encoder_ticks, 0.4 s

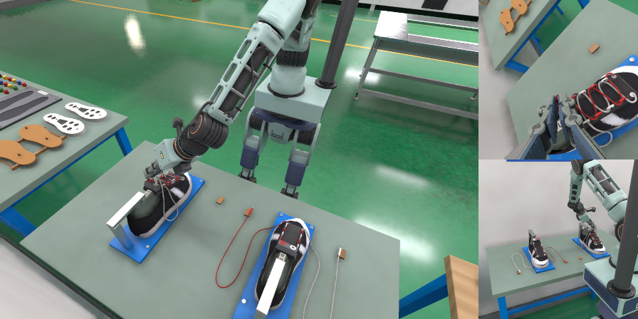R joints -16 47 -27 97 -42 37 150, 584 -224 175, 13 -69 -71, -85 29 -43, 5. Torso joints 431. Base. Camera 892 206 698, -64 -30 -71, -44 90 2
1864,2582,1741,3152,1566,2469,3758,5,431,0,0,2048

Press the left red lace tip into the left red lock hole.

1864,2574,1742,3159,1566,2462,3754,20,431,0,0,2048
